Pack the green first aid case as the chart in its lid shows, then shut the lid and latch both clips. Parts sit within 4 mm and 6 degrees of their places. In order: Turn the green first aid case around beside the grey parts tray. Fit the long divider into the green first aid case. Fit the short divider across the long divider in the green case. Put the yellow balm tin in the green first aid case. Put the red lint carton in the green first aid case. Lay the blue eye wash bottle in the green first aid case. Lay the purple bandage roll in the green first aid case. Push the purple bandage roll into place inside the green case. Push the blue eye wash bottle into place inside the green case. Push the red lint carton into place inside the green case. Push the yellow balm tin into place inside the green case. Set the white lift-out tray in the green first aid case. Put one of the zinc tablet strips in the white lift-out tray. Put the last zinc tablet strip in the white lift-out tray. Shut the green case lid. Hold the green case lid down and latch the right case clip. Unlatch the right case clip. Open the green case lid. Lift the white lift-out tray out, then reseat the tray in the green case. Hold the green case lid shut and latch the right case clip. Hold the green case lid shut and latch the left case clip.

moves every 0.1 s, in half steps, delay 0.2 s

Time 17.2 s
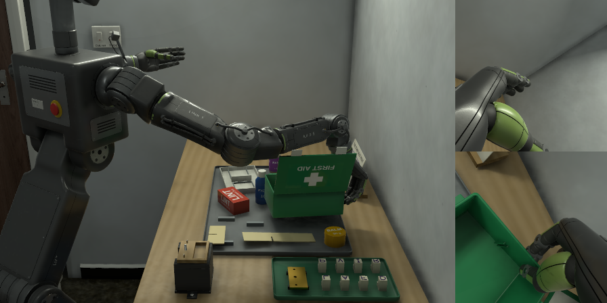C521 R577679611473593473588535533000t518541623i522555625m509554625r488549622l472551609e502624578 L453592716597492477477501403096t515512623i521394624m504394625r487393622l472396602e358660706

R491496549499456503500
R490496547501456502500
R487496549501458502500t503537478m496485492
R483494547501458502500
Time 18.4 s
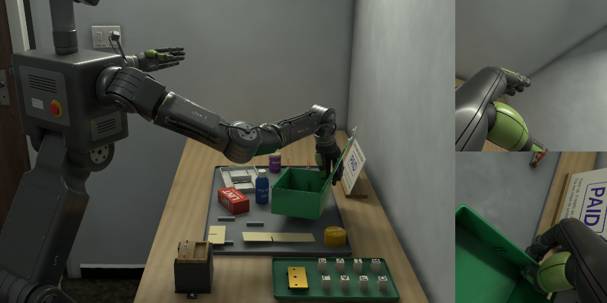C521 R568679640506593463522535591000t515541623i522554625m507554625r488549622l472551609e503627590 L453592716597492477477501403096t515512623i521394624m504394625r487393622l472396602e358660706

R467502526498464501500
R473510518498474501500m502487493
R482520509498484501500
R489522505498492501500
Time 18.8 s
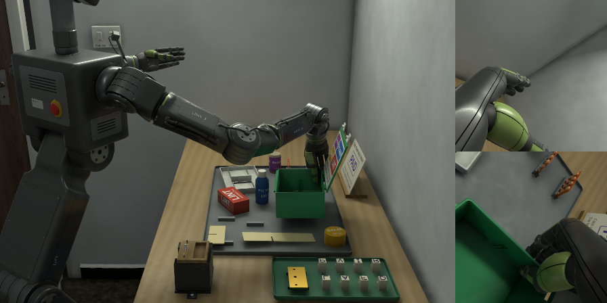C521 R562681646515593466498535594000t517541623i522555625m504552624r488549622l472551609e503629590 L453592716597492477477501403096t515512623i521394624m504394625r487393622l472396602e358660706

R494516502t502538478m497486491
R497508499
R497500499497500499500
hold
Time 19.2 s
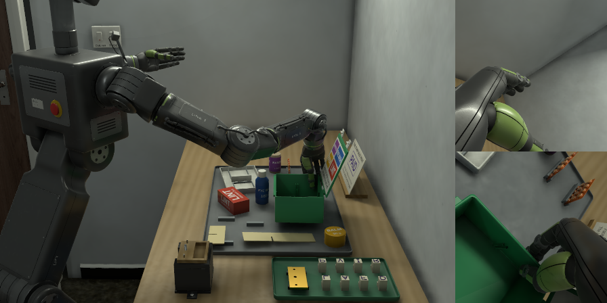C521 R561686647516593466494535594000t517541624i522554625m505553624r488549622l472551609e502631591 L453592716597492477477501403096t515512623i521394624m504394625r487393622l472396602e358660706

Rt504537478m500487493
hold
R497498499499500498500
R497502499m496485491
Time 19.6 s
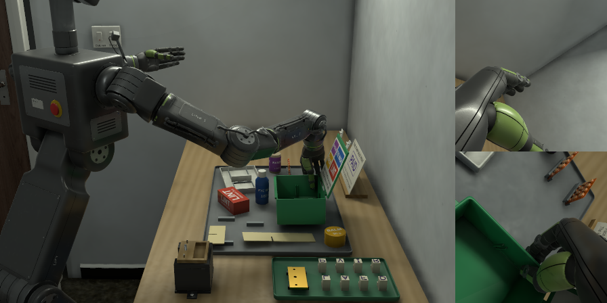C521 R561686647516593466494535593000t517541624i522554625m509553624r488549622l472551609e502631591 L453592716597492477477501403096t515512623i521394624m504394625r487393622l472396602e358660706

R497506499
R497506499
R496506501
R496506501499500498500
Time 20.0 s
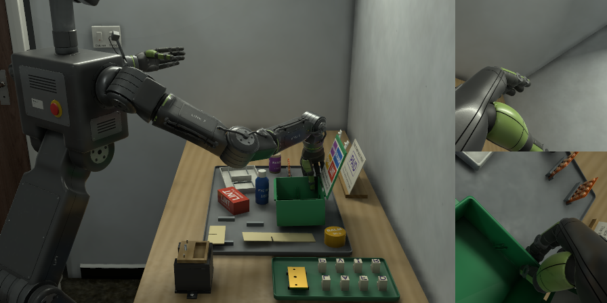C521 R561688647517593466494535593000t517541624i522554625m507553624r488549622l472551609e501631591 L453592716597492477477501403096t515512623i521394624m504394625r487393622l472396602e358660706

R497508499
R497494499
hold
hold
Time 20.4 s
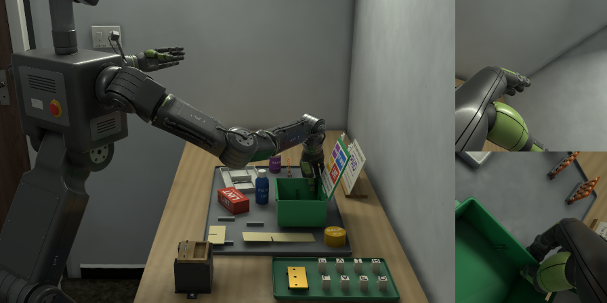C521 R561688647518593467495535594000t516541624i522554625m507553624r488549622l472551609e501632591 L453592716597492477477501403096t515512623i521394624m504394625r487393622l472396602e358660706

R497496499
hold
hold
R496496498500500500500
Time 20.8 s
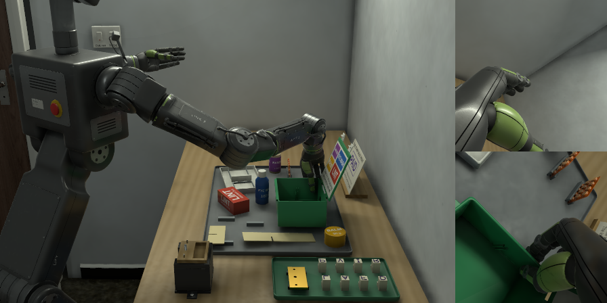C521 R561688647518593467495535594000t516541624i522554625m507553624r488549622l472551609e501632591 L453592716597492477477501403096t515512623i521394624m504394625r487393622l472396602e358660706

R498496497502500499500
R498496497502500499500
R498496497503498498500
R498496497504498499500
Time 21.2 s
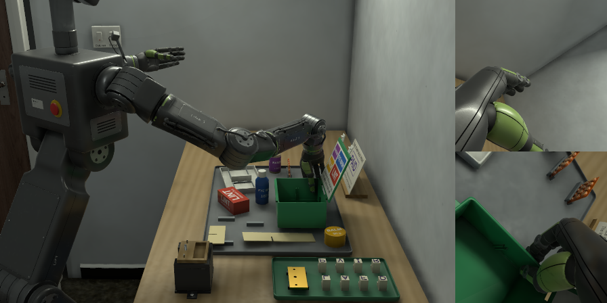C521 R561688647518593468495533594000t516541624i522554625m507553624r488549622l472551609e501632590 L453592716597492477477501403096t515512623i521394624m504394625r487393622l472396602e358660706

R498496497503500501500
R496496498502502499500
R496496498502500499500
hold
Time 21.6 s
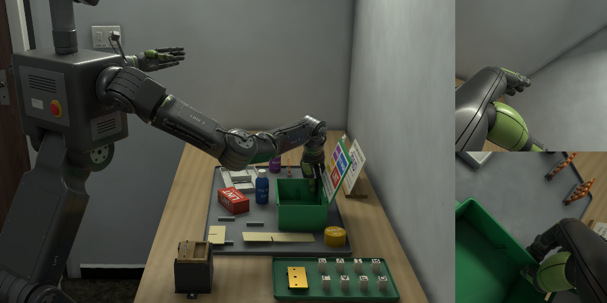C521 R561688646518594472495530595000t516541624i522554625m507553624r488549622l472551609e500632588 L453592716597492477477501403096t515512623i521394624m504394625r487393622l472396602e358660706

hold
hold
R497498499500500500500t502520492i498488495m498492496
Rt501500500i500499500m500499500
Rt500498500i500502500m501502500r500502500l500502500
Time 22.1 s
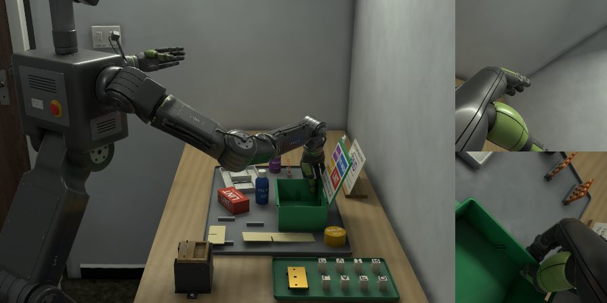C521 R561688646518595473494528596000t516541624i522554625m507553624r488549622l472551609e500633587 L453592716597492477477501403096t515512623i521394624m504394625r487393622l472396602e358660706

Rt500496500i501504500m501505500r500505500l500505500
Rt499490500i500511500m501511500r500517500l500514500
Rt499484500i500516499m499515501l500518500
Rt499488500i499512500m498511501r500510499l500514500
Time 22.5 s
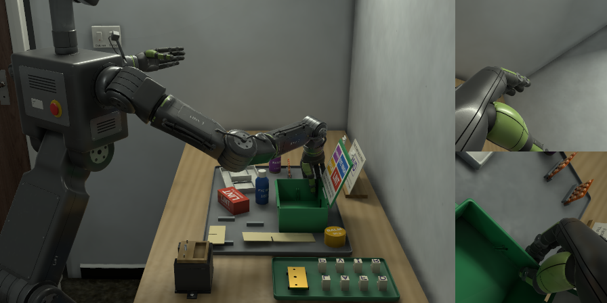C521 R561689646518595473494528596004t516537624i522557625m507556624r488552622l472554609e500633588 L453592716597492477477501403096t515512623i521394624m504394625r487393622l472396602e358660706

Ri499505500r500508500l501509500
Rt500499500m498502500r500505500
hold
hold
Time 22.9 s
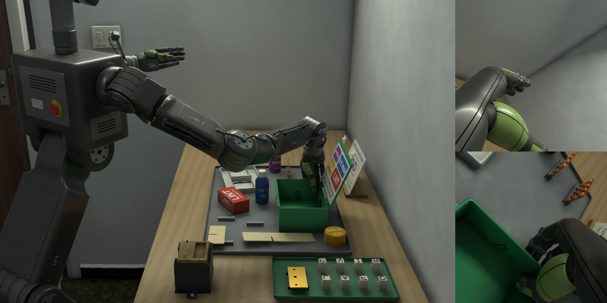C521 R561689646518595473494529596030t515524624i521570625m505568625r487567622l472571610e500633588 L453592716597492477477501403096t515512623i521394624m504394625r487393622l472396602e358660706

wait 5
R497494499
R497490499
R497478499
R496458501
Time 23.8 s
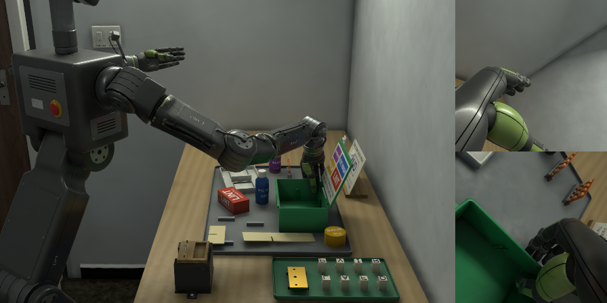C521 R561688646518595473494529596030t515524624i521569625m504569625r488570622l473572610e500632587 L453592716597492477477501403096t515512623i521394624m504394625r487393622l472396602e358660706

R497442499
R497436499
R497442499
R497452499
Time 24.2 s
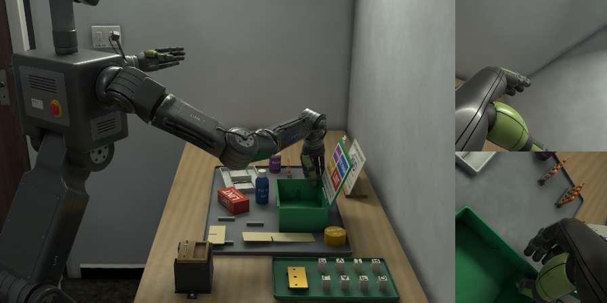C521 R561679646518595473494528596030t515524624i521569625m504569625r488570622l473572610e502629586 L453592716597492477477501403096t515512623i521394624m504394625r487393622l472396602e358660706

R497470499
R497486499
hold
hold
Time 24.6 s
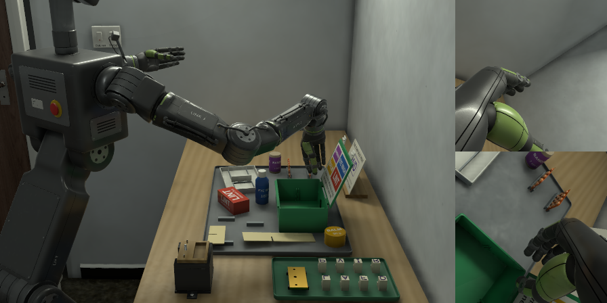C521 R561671646518595473494528596030t515524624i521569625m504569625r488570622l473572610e503627585 L453592716597492477477501403096t515512623i521394624m504394625r487393622l472396602e358660706

R497482499
R496464501
R496442501
R497426499
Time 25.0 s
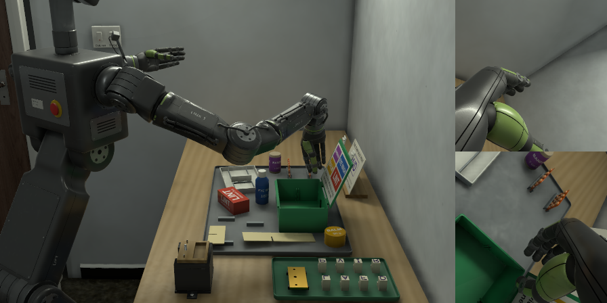C521 R561669646518595473494528596030t515524624i521569625m504569625r488570622l473572610e503626585 L453592716597492477477501403096t515512623i521394624m504394625r487393622l472396602e358660706

R497418499
R496420501
R497436499
R496456498
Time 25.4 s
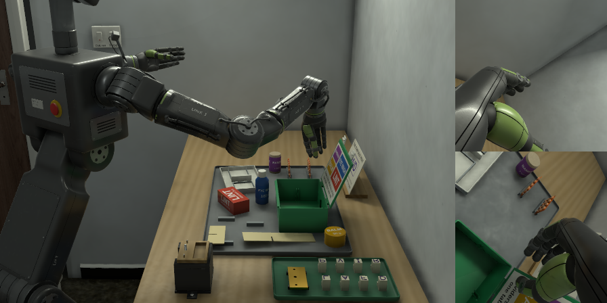C521 R561654646518595473494528596030t515524624i521569625m504569625r488570622l473572610e506620586 L453592716597492477477501403096t515512623i521394624m504394625r487393622l472396602e358660706

R496478498
R497490499
hold
hold
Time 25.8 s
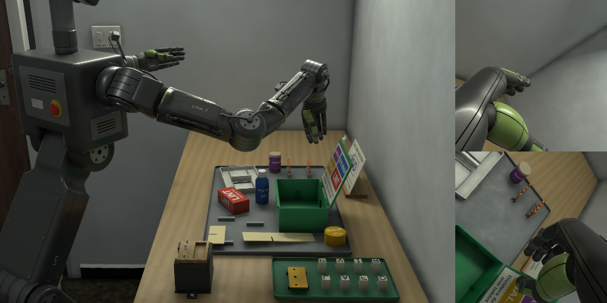C521 R561646646518595473494529596030t515524624i521569625m504569625r488570622l473572610e507618587 L453592716597492477477501403096t515512623i521394624m504394625r487393622l472396602e358660706

hold
B500500495
B499499486
B498498475
B498497465
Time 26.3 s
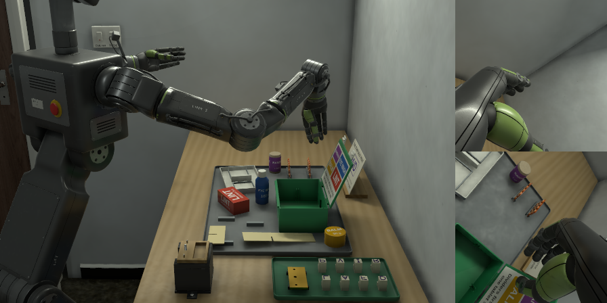C521 R561646643518594472496529596030t515524624i521569625m504569625r488570622l473572610e506618585 L455592715597492476476501403096t515512623i521394624m504394625r487393622l472396602e359660706

B497496456
B496496448
B496495441
B496495434
